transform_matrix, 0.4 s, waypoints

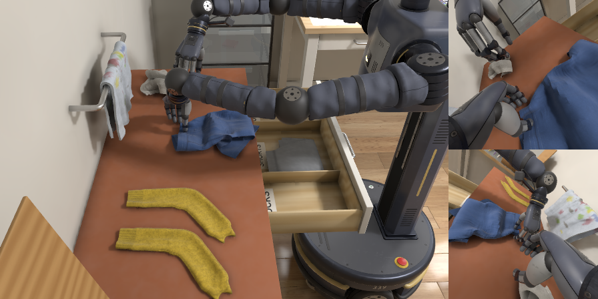R 652 -105 852, 2 7 -100, 35 94 7, 40, tips 15 19 124, 21 74 125, 4 74 125, -12 75 122, -27 77 109. L 681 36 770, -1 7 -100, -17 98 7, 36, tips 15 -21 124, 21 -72 125, 4 -72 125, -13 -73 121, -27 -75 109. Base. Camera 573 1121 1550, -1 -77 -63, -100 1 0
right matrix: -0.937 0.348 0.023 0.652 0.348 0.935 0.066 -0.105 0.002 0.070 -0.998 0.852; gripper: 0.040; thumb: 0.015 0.019 0.124; index: 0.021 0.074 0.125; middle: 0.004 0.074 0.125; ring: -0.012 0.075 0.122; little: -0.027 0.077 0.109
left matrix: -0.986 -0.167 -0.008 0.681 -0.167 0.983 0.074 0.036 -0.005 0.074 -0.997 0.770; gripper: 0.036; thumb: 0.015 -0.021 0.124; index: 0.021 -0.072 0.125; middle: 0.004 -0.072 0.125; ring: -0.013 -0.073 0.121; little: -0.027 -0.075 0.109
base: 0.000 0.000 0.000

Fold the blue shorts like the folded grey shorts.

left matrix: -0.986 -0.167 -0.008 0.680 -0.167 0.983 0.073 0.036 -0.004 0.074 -0.997 0.765
